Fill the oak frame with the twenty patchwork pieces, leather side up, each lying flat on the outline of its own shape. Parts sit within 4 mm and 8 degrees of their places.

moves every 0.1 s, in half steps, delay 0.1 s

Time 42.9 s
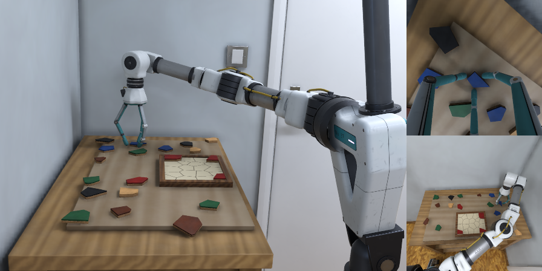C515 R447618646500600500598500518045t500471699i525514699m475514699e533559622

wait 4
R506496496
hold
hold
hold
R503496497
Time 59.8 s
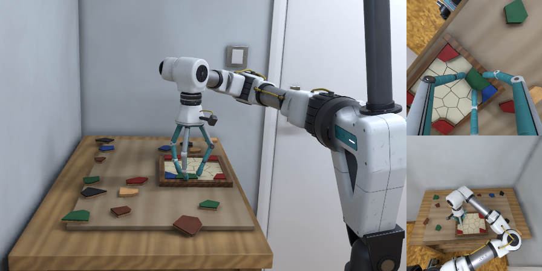C515 R499614558500600500406500466050t500469700i528515699m473516700e546560630

hold
Ri501501500
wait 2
R503478497t500501499m502498499
R504460501500502500500t500506499i494497500m508495498
R505450521500512500500t500511497i487493497m514492496
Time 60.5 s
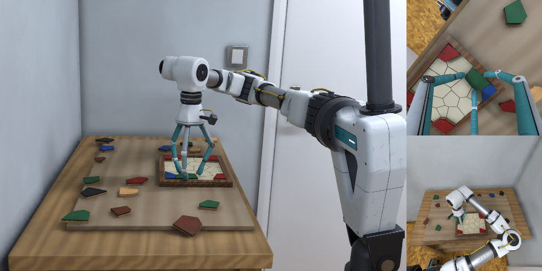C515 R499612558500600500406500466051t500469699i529517699m474515699e546560630

R511456548500524500500t500515496i481489495m518490494
R515470584500540500500t500494501i504502501m493504501
R520486613500554500500t500489503m487508504
R521494628500562500500
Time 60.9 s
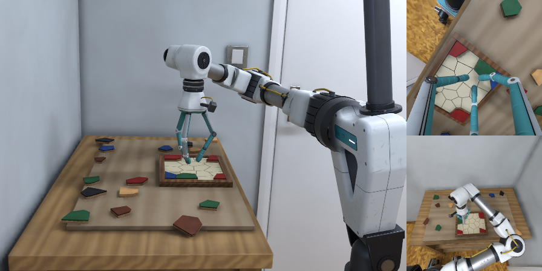C515 R500606568500600500402500482034t500474698i520512698m481511697e552559633

R523498633502564501500i503502501m496502501
R523498633502564501500
R524498631502564501500
R521496633502564501500
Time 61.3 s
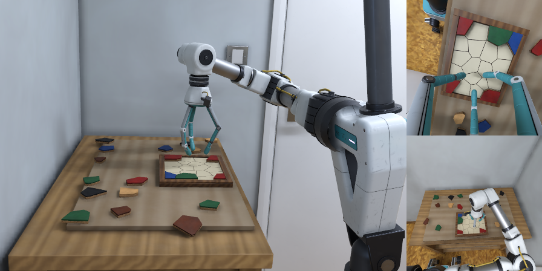C515 R504606592500600500403500522049t500469699i527515699m474515699e571562639

R522496631500564500500e577512510
R521498633501564498500e566516506
R521498628502562501500
R519498608502552501500
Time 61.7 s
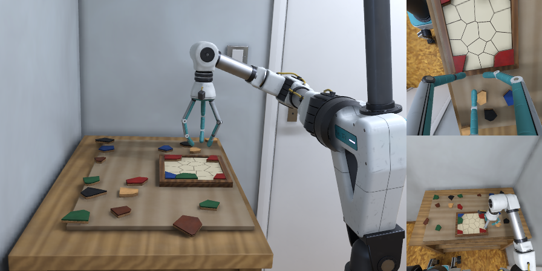C515 R507606617500600499419501559049t500469699i527515699m474515699e586564641

R516496582502540501500
R509496546
R504496518503510499500
hold
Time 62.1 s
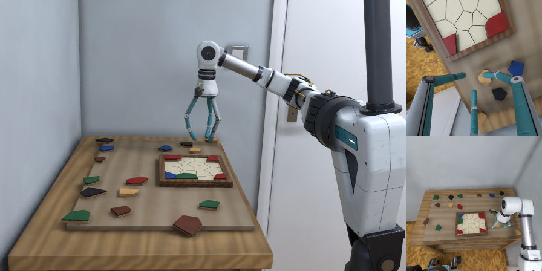C515 R510606631500600499434501575049t500469699i527515699m474515699e592565641

hold
hold
B500504500
B500514500
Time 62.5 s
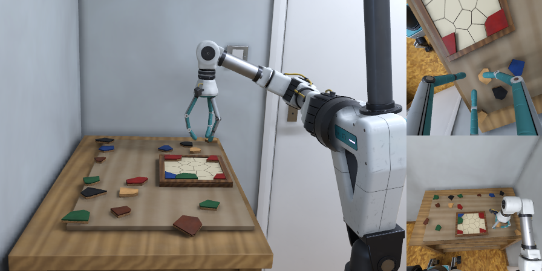C515 R510606631501600500435500576049t500469699i527515699m474515699e592565641

B500522500
B500521500
hold
hold
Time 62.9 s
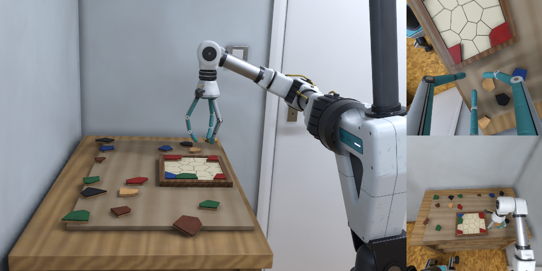C515 R511605622500600501435500576049t500469699i527515699m474515699e593565634

hold
hold
hold
hold
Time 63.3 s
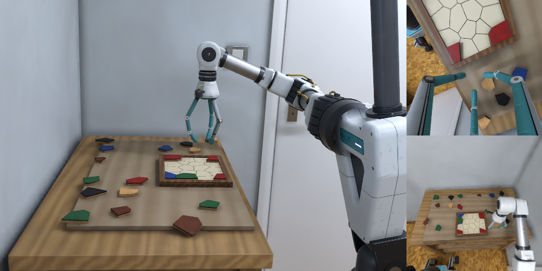C515 R510606625501600500435501576049t500469699i527515699m474515699e593565634

hold
hold
hold
hold
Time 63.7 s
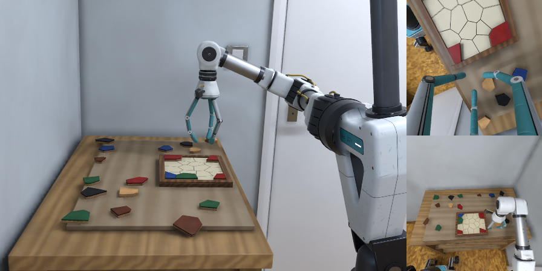C515 R510605623501600500435500576049t500469699i527515699m474515699e593565634

R503498499
hold
R504496506500504500500
R506496525500514500500
R511498555500526500500
R515498590500542500500e522490499
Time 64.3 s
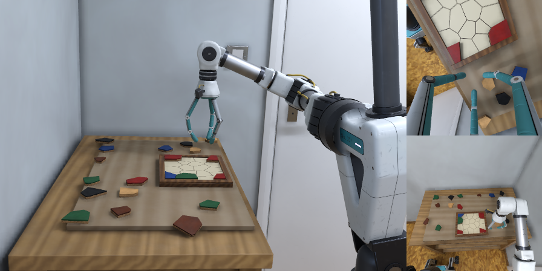C515 R511605625501600500437500578049t500469699i527515699m474515699e593565634

R520498617500554500500e526474499
R522496631502562501500e520468498
R523496635502564501500
R521496634504564501500
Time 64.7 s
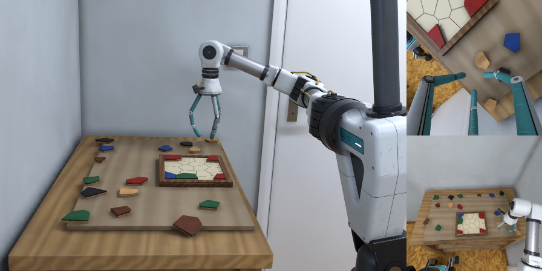C515 R514606644501600499463501593049t500469699i527515699m474515699e597561634

R520502626502560501500
R517520603502550501500
R514536575502538501500
R509540541
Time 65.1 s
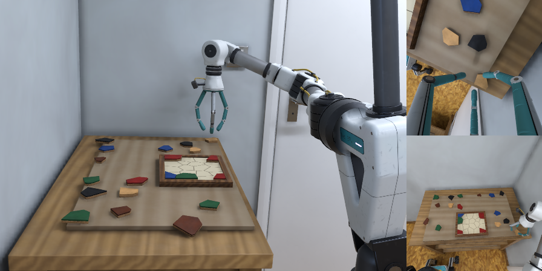C515 R517607667501600499500501600049t500469699i527515699m474515699e596559634

R505532515
R504516501
R503504497502500501500
hold
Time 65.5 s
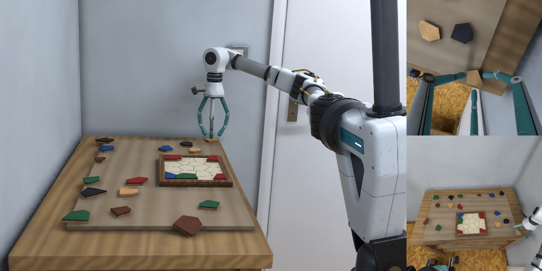C515 R518613673501600499509500600049t500469699i527515699m474515699e597559634

hold
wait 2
R501496496
R499496496
hold
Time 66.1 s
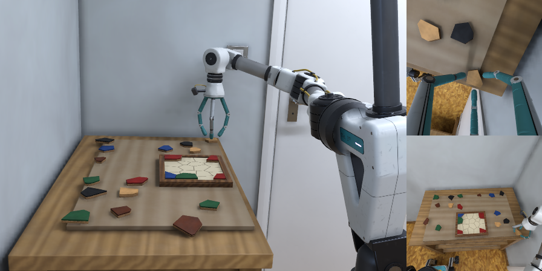C515 R518613673500600500509500600049t500469699i527515699m474515699e597559633

hold
hold
R505500498
R508506496
R507512498
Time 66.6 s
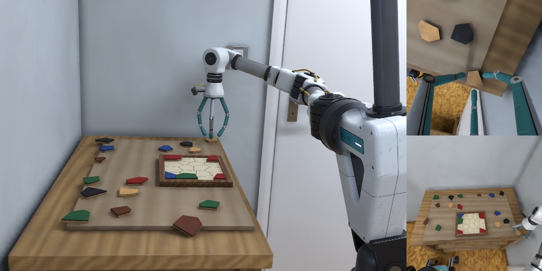C515 R517614672500600500509500600049t500469699i527515699m474515699e597559633

R505516498
R504516499
R503512499
hold
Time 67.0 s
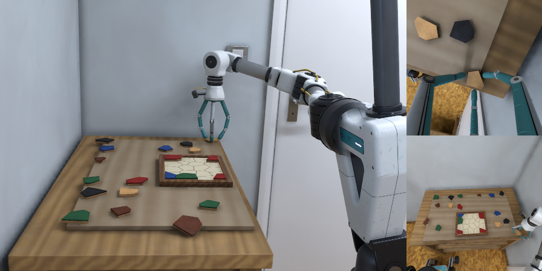C515 R518617672500600500509500600049t500469699i527515699m474515699e598559633

R503500497
hold
hold
hold
Rt500502500i498499500m502499500
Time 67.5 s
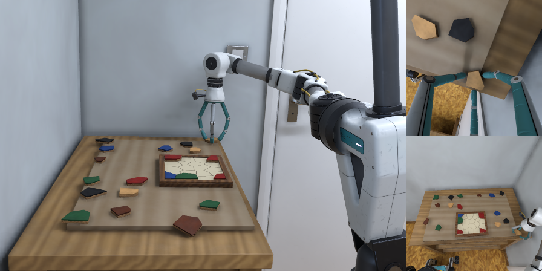C515 R518618672500600500509500600049t500469699i527515699m474515699e598559633

Rt500505500i496498500m504498500
Ri496498500m504498500
Rt500505500i496498500m504498500
Rt500505500i496497500m504498500
Rt500500501i500499500m504497500
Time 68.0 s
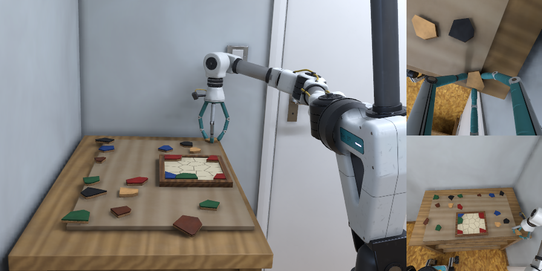C515 R518618672500600500509500600038t500475699i523513700m478513700e598559633

Rt500503499i496497499m504497499
Rt500504498i494497498m505497498
R501494498m504498498
R501476496
R501456492499498502500e482506502
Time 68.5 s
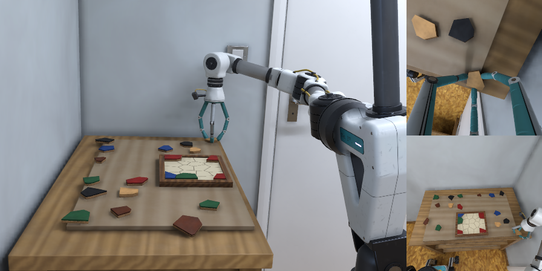C515 R518618672500600500509500600037t500476699i522513699m479512699e598559633

R495440471499488502500
R488438445500476500500
R476452405500456500500
R468470374500442500500
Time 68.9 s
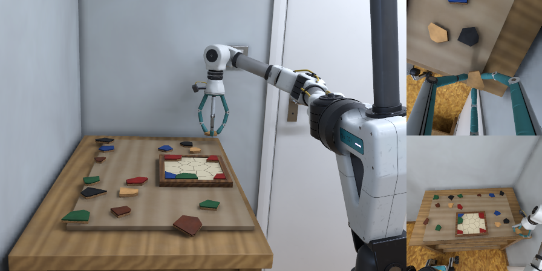C515 R517609668499600500502500600037t500476699i522513699m479512699e597560633

R464484356500434500500
R461492351500432500500e474508501
R461496351498432499500
R461498351498432499500
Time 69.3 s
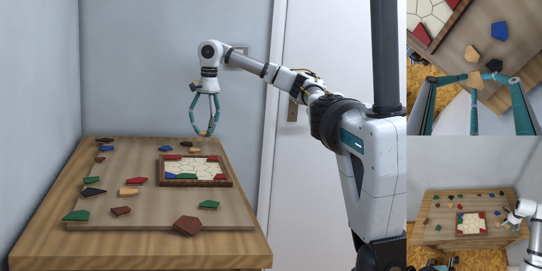C515 R510605645500600501465499594037t500476699i522513699m479512699e596559633

R461498351498430499500
R461498351498430499500
R461496351498432499500
R463496351498432499500i495496498m505499499
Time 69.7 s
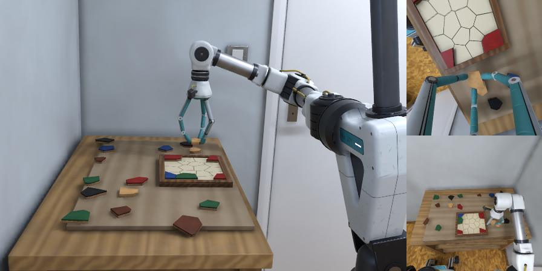C515 R503606618500600500429500570037t500476699i522513699m479512699e586561633

R463496351498432499500
R463498351497432501500
R463498351497432501500e394510471
R464500356500432500500e395506467
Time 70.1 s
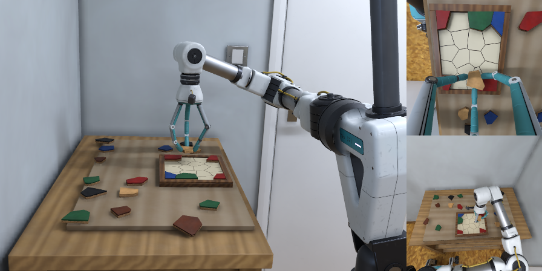C515 R496605592500600500406500534037t500476699i522513699m479513699e569563631

R469506377500442500500e406506465
R476516405500456500500
R488524445497476501500
R498526476
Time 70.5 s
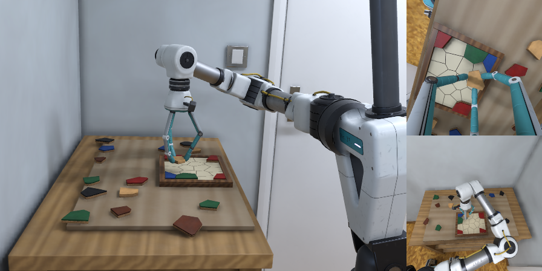C515 R489607569500600501400500498037t500476699i522513699m479513699e551564625

R502518494t500503500m504497499
hold
R503500499500500500500
R503498499
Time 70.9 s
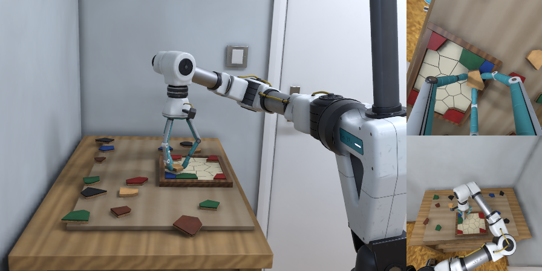C515 R489611566500600499400500494037t500476699i522513699m479512699e550565624

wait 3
R503498499
hold
hold
R505500498
R505504498
R505506498
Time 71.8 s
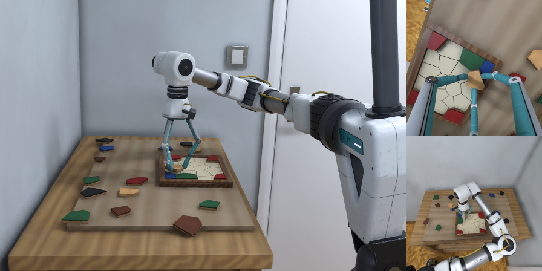C515 R489611566500600500400500493037t500476699i522513699m479512699e551565624

R503504499
hold
R503498499
hold
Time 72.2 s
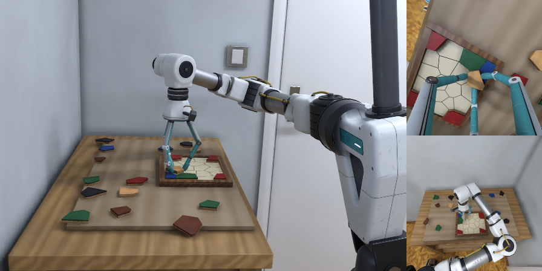C515 R489613566500600500400500493037t500476699i522513699m479512699e551565625

R501498496
hold
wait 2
Rt500503499i496498499m503499499
Rt500501500i499499500m501500500
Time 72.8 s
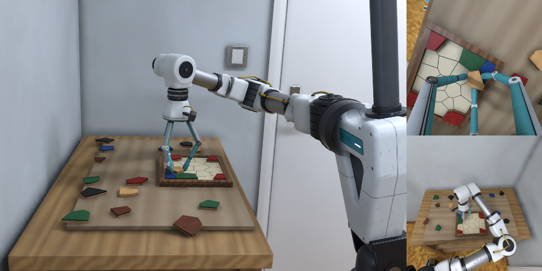C515 R489613566500600500400500493037t500476699i522513699m479512699e551566625

Rt500499500i501500500m499500500
Rt500498500i501500500m499500500
Rt500498500i502501500m498501500
Rt500498500i502501500m498502500
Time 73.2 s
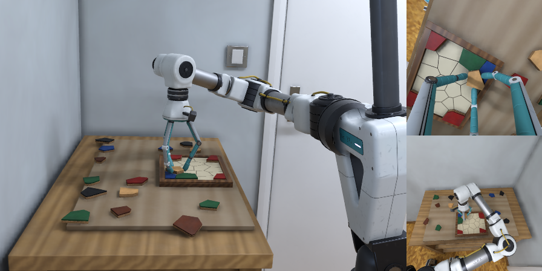C515 R489613566500600500400500493040t500474699i523513699m478512699e551565625

Rt500495500i504503500m496503500
Ri504502500m496502500
Rt500497500i503502500
hold
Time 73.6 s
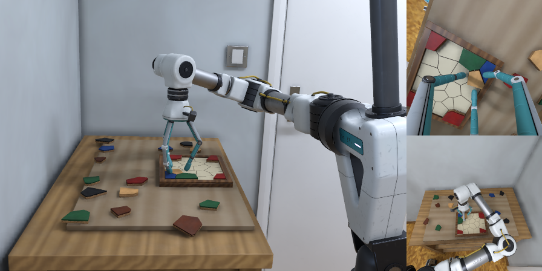C515 R489613566500600500400500493050t500469700i528516699m473515699e551565625

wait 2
R503478499t500498500i502501500m498501500
R499460496
R483454481500512500500t500498500i501500500m498501500
R459466465500526500500
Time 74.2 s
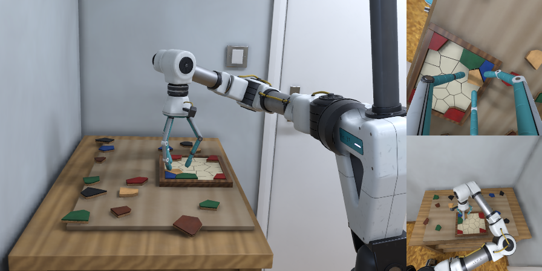C515 R489609566500600499400500494054t500467700i530517699m471516699e550565624

R427480443500544500500
R402490423500556500500i499500500e402484436
R391496413502564501500e397466424
R385496411502568501500e404458418
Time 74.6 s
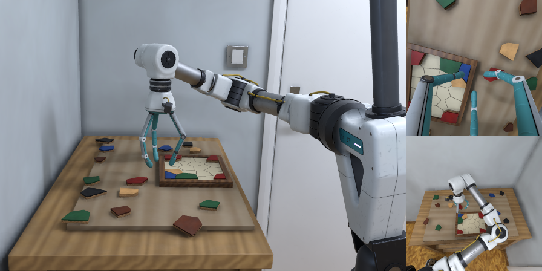C515 R475606556501600499402501521055t500466700i530517699m471517699e536564616

R387496412501570503500
R385498411501570503500
R386498409501570503500
R389502412501566503500
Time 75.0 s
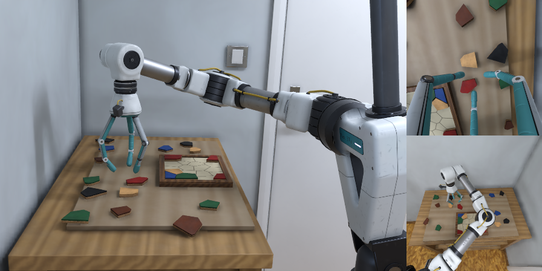C515 R454605540501600500420501560055t500466700i529517699m471517699e519558600

R408516425499556502500
R431534444499544504500
R460542469499526504500
R484536486
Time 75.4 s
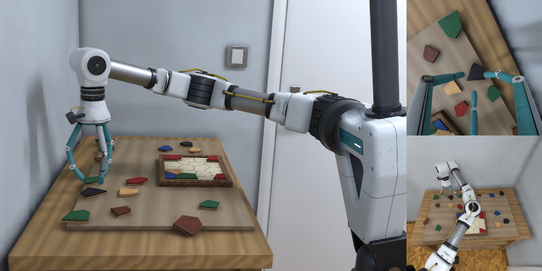C515 R438609527501600500445501583055t500466700i529517699m471517699e507557581

R499520496
R503508499
hold
hold
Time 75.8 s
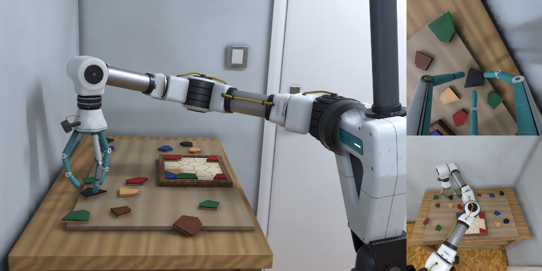C515 R436613527500600499447500585055t500466700i529517699m471517699e506559580

hold
R503508499
R504520501
R504522501
R503516499
